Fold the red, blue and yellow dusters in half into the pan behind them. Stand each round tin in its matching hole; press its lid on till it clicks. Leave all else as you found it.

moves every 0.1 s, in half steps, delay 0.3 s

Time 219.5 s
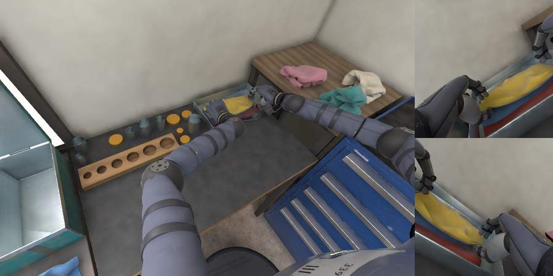C553 R568653420479590539454456577023t515528625i524566625m506566625r490540566l478540558e646603328 L524654397494588547538546419025t515473624i523433625m507433625r490460566l479461560e484604295

R522492510506500485500 L481490485496500503500
R517490507504500489500 L485488485
R509486505502500492500 L492484489497500501500
R504486500 L495484493496500500500
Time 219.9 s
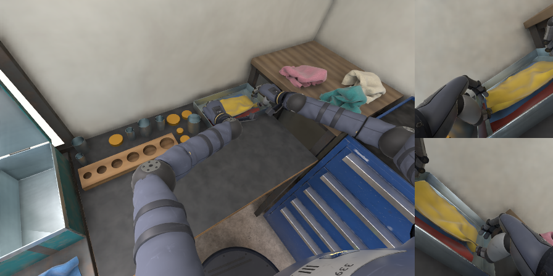C553 R574651423490589544449458575022t515528625i524566626m506565625r490540566l479539560e647602329 L519652394493589545537544418025t515473624i523433625m507433625r490460566l479461560e479603294

R501482498496500498500 L498480495495500502500
R501476498496500498500 L500476496
R501472498496500498500 L500472496496500500500
R500474496496502498500 L502470496
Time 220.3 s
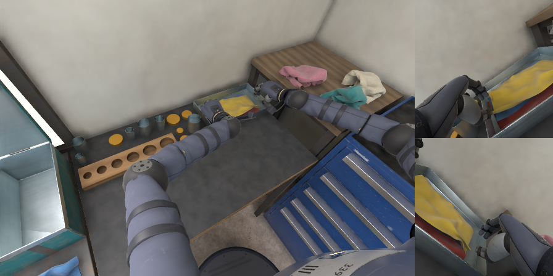C553 R574649423493590543448460575022t515528625i524566626m506565625r490540566l479539560e648599329 L518649392492590543537542417025t515473624i523433625m507433625r490460566l479461560e476601293

R500476496496502498500 L501474498496500500500
R501480498 L501482498
R498488499498500499500 L500488500498502499500
R498496499
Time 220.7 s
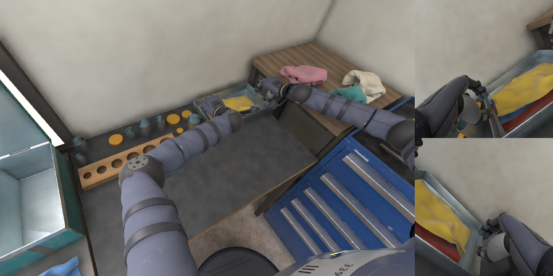C553 R575643422494591541448462577022t515528625i524566626m506565625r490540566l479539560e649595330 L519643391492591540537540416025t515473624i523433625m507433625r490460566l479461560e475598294

L498498499498500499500
Le499494502
R500498500
hold
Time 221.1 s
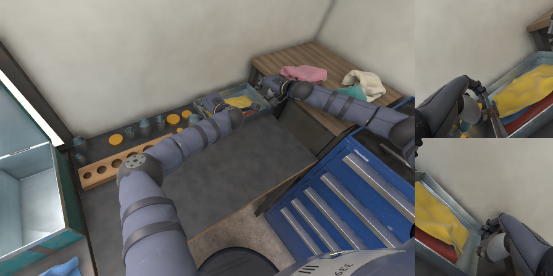C553 R575642422495591540448463577022t515528625i524566626m506565625r490540566l479539560e649594331 L519641391493592539537539415025t515473624i523433625m507433625r490460566l479461560e474597294

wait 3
R498498499
hold
hold
R500500500
hold
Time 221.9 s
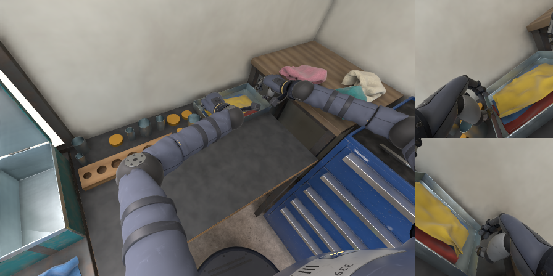C553 R574641422495591540448463577022t515528625i524566626m506565625r490540566l479539560e649594331 L519641391493592539537538415025t515473624i523433625m507433625r490460566l479461560e474596294

R501496498 L498498499t500508500i500492500m500491500
R500490496 L494494499498500499500t500511500i500489500m500488500
R499476490497500501500 L483486498494502499500t500510500
R498462483494500503500 L472478494489504499500
R500452475493500505500 L460474494487506499500
R500448470493500505500e523470495 L453476495485506499500e462468490
R501454469494500503500e523470495 L448482492485508499500
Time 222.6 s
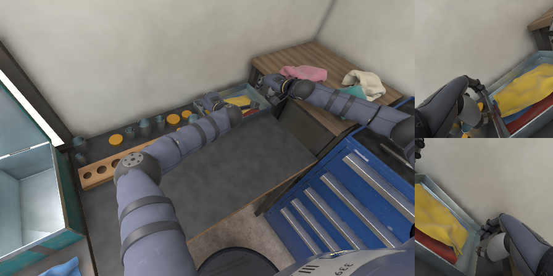C553 R574638421494592539448464577022t515528625i524566626m506565625r490540566l479539560e651592330 L516640391494593536536536414046t515483624i523422625m507422625r490460566l479461560e471594293

R500460466494500503500 L445490492485508499500
R501468462491500504500 L439496494483508498500
R502472460491500504500 L437500495483508498500
R503474458492500502500 L433502493482510499500
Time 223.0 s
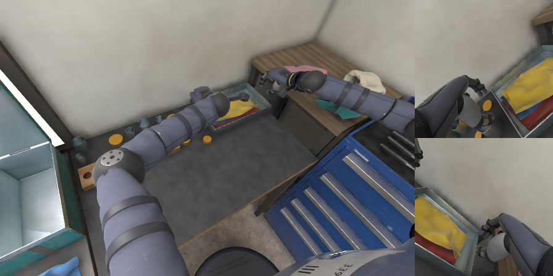C553 R574627413491594534449466579022t515528625i524566626m506565625r490540566l479539560e656586329 L504635389496597524531524408048t515484624i523422625m507421625r490460566l479461560e463588291

R503476458492500502500 L430504494482510499500
R502478455492500502500 L430504494485508499500
R504480452492500502500 L432506495485508499500
R506480451492500502500 L436508497487508499500e485486490
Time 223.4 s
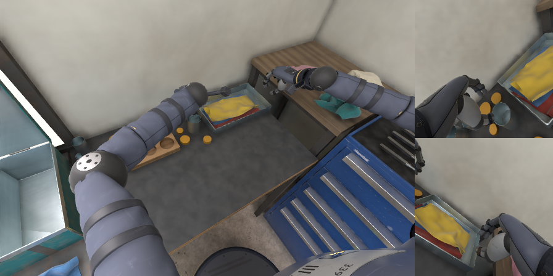C553 R575622405489595529450469581022t515528625i524566626m506565625r490540566l479539560e660584327 L492636387499599513525513404048t515484624i523422625m507421625r490460566l479461560e457585287

R508480452493500501500 L440510497491506500500
R509482450494500499500 L444512494493504501500
R510484448492500498500 L450516495
R512484449492500498500 L459522496
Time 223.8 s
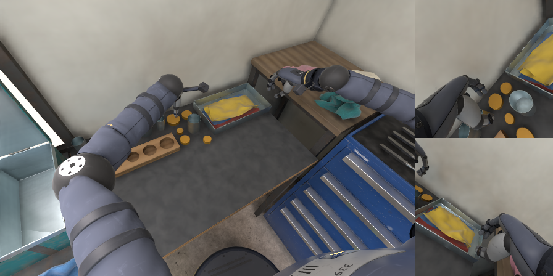C553 R576617394487596524451473583022t515528625i524566626m506565625r490540566l479539560e665581323 L478637386500600502520502402048t515484624i523422625m507421625r490460566l479461560e453583285

R513486452495500497500 L468530496
R512490461496500498500 L476528498
R507494474 L485520499
R502498488498500499500 L493510501
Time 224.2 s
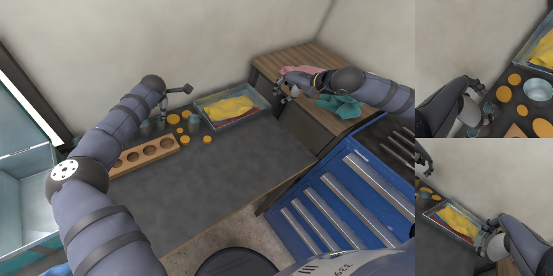C553 R578614383488597519451477584022t515528625i524566626m506565625r490540566l479539560e670579320 L467641385500600500518500402048t515484624i523422625m507421625r490460566l479461560e452586283

R500500496 L498506499
hold
L500500500
hold
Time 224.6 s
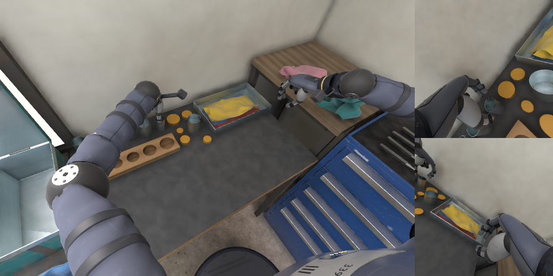C553 R579613378489598518451479584022t515528625i524566626m506565625r490540566l479539560e671579318 L465645385500600500518500402048t515484624i523422625m507421625r490460566l479461560e452587282

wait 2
L500504500
L500510500
L500516500
L500520500
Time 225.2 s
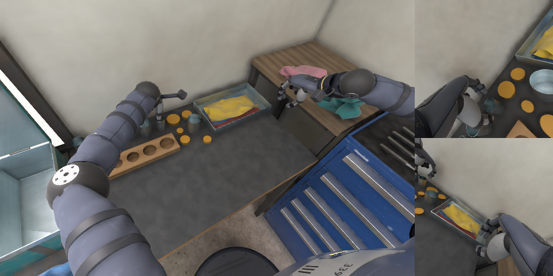C553 R579613378489598518451479584022t515528625i524566626m506565625r490540566l479539560e671578318 L465646385500600500518500402048t515484624i523422625m507421625r490460566l479461560e452587282

L498522499
L498520499
L500516500
L500514500
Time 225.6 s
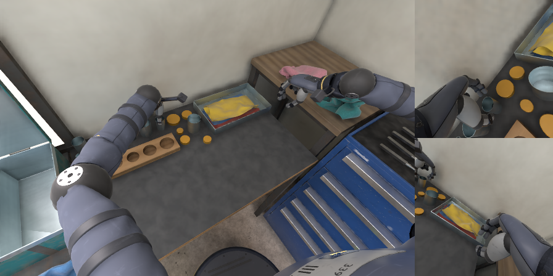C553 R579613378489598518451479584022t515528625i524566626m506565625r490540566l479539560e671579318 L464650385500600500518500402048t515484624i523422625m507421625r490460566l479461560e453589283

hold
hold
hold
hold
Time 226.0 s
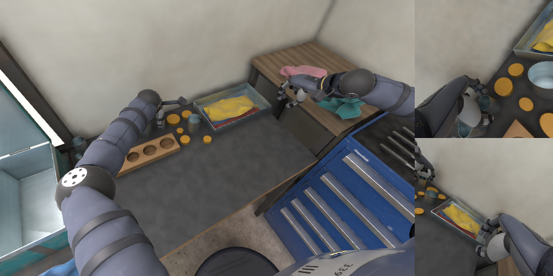C553 R579613378489598518451479584022t515528625i524566626m506565625r490540566l479539560e671579318 L464653385500600500518500402048t515484624i523422625m507421625r490460566l479461560e453591283

Lt500494500i500504500m500504500
Li500505500m500505500
Lt500494500m500505500
Lt500496500i500505500m500505500
Lt500496500i500505500m500505500
Lt500496500m500505500
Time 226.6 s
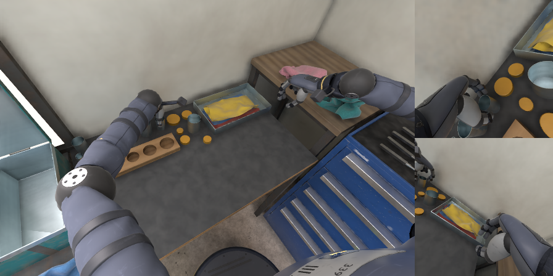C553 R579613378489598518451479584022t515528625i524566626m506565625r490540566l479539560e671579318 L464653385500600500518500402039t515479624i523426625m507425625r490460566l479461560e453591283

Lt500496500i500505500m500505500
Lt500499500i500501500m500501500
Lt500492498i500503499m500503498r500500499l500500499
Lt501485496i499505498m500505497r500500497l500500497
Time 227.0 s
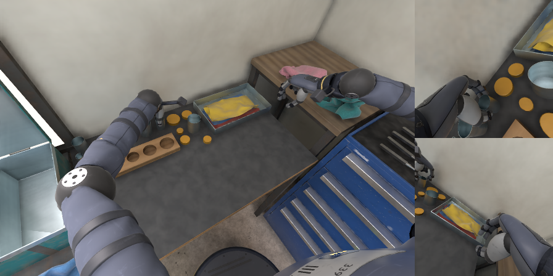C553 R579613378489598518451479584022t515528625i524566626m506565625r490540566l479539560e671579318 L464653385500600500518500402032t515477625i523430625m507430626r490460566l479461560e453591283

Lt501482495i499508498m499508497l501500497
Lr500500497
Li499509498m500509498r500500497l501499497
hold
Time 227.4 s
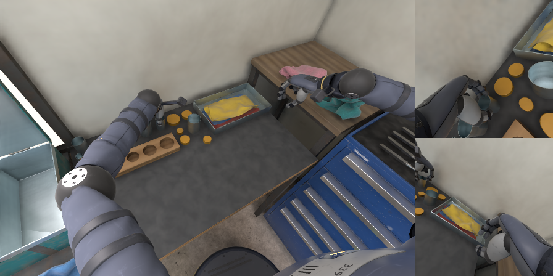C553 R579613378489598518451479584022t515528625i524566626m506565625r490540566l479539560e671579318 L464653385500600500518500402029t515475624i524431625m507431625r490460564l479461558e453591283

Lr500500497
Lr500500497l500500498
hold
Lr500499497l500500498
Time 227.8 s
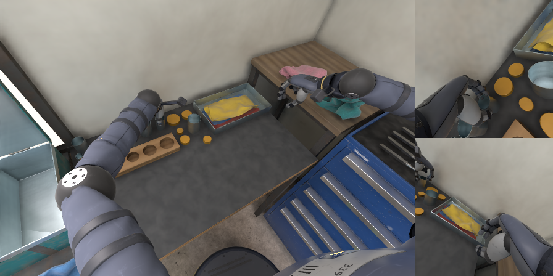C553 R579613378489598518451479584022t515528625i524566626m506565625r490540566l479539560e671579318 L464653385500600500518500402028t515474624i524431625m506431625r490460561l479460555e453591283

L501492498
L501484498
L503474495t502484496r499499499l500499499
L504466489e482478490
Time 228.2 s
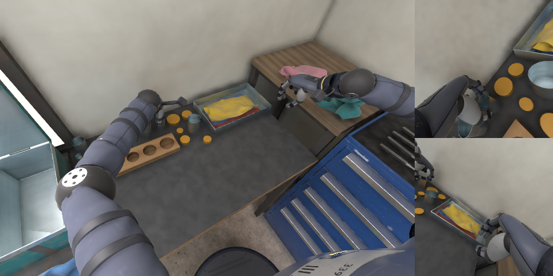C553 R579613378489598518451479584022t515528625i524566626m506565625r490540566l479539560e671579318 L464653385500600500518500402028t515474624i524431625m507431625r491459558l479460552e453591283

Re503492499 L506462472
L511464456r500498499l500499499
R501498498 L509472450
L504482452
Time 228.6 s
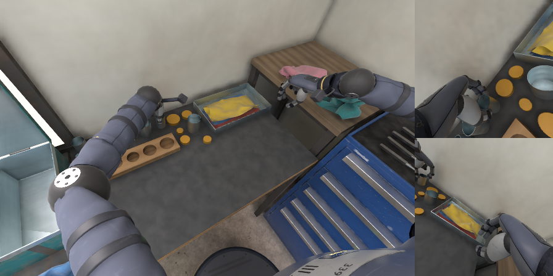C553 R579613378489598518451479584022t515528625i524566626m506565625r490540566l479539560e671578318 L465647383499600500518500402028t516475624i524431625m507431625r490458556l479459551e449587280

L494492458
L484498459
L473498458
L465498456
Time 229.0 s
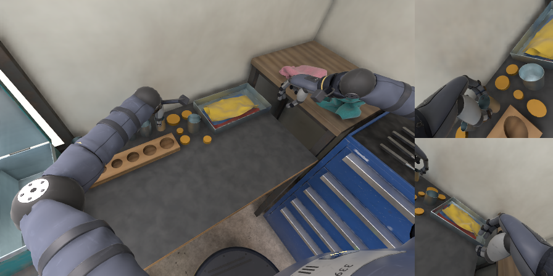C553 R579612378489598518451479584022t515528625i524566626m506565625r490540566l479539560e672577318 L466641372499600501518501402028t516475624i524431625m507431625r490457556l478458550e442585272

L460500453
L457500454
L454498454e473490449
L456498455e475484450
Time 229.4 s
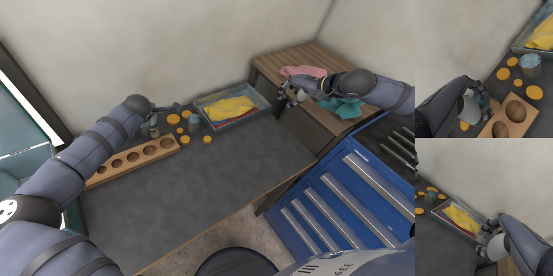C553 R579613378489598518451479584022t515528625i524566626m506565625r490540566l479539560e672577318 L460641363499600500519500402028t516475624i524431625m507431625r490457556l478458550e435585262

L458498456
L460500457
L461504458
L461506458
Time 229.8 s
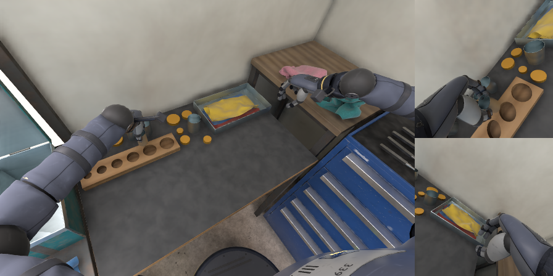C553 R579613378489598518451479584022t515528625i524566626m506565625r490540566l479539560e672577318 L450641353499600500518500402028t516475624i524431625m507431625r490457556l478458550e430582251

L460508460
L462510461
L465512465
L471510470
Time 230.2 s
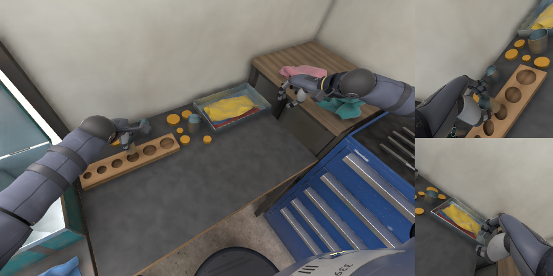C553 R579613378489598518451479584022t515528625i524566626m506565625r490540566l479539560e672577318 L442642344500600500518500402028t516475624i524431625m507431625r490457556l478458550e427581241

L479508480
L488506489
L494502494
hold
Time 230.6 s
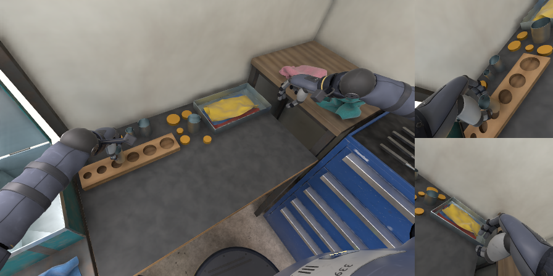C553 R579613378489598518451479584022t515528625i524566626m506565625r490540566l479539560e672577318 L435644337500600500518500402028t516475624i524431625m507431625r490457556l478458550e426581234

hold
hold
L500502500
L498504499502500501500
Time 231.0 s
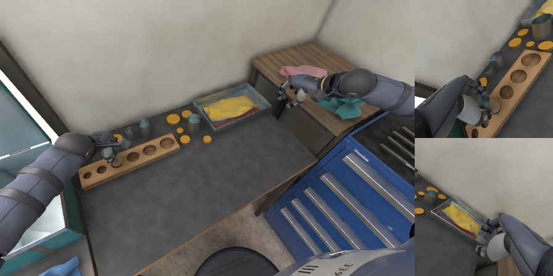C553 R579613378489598518451479584022t515528625i524566626m506565625r490540566l479539560e672577318 L434645336500600500518500402028t516475624i524431625m507431625r490457556l478458550e426581234

L496504498
L495504497503500499500
L495504497504500500500
L496504498
hold
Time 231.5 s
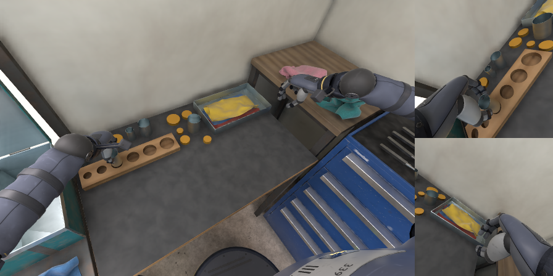C553 R579613378489598518451479584022t515528625i524566626m506565625r490540566l479539560e672577318 L433646335500600502518502402028t516475624i524431625m507431625r490457556l478458550e426581233

hold
L500500500
hold
hold
L501500498
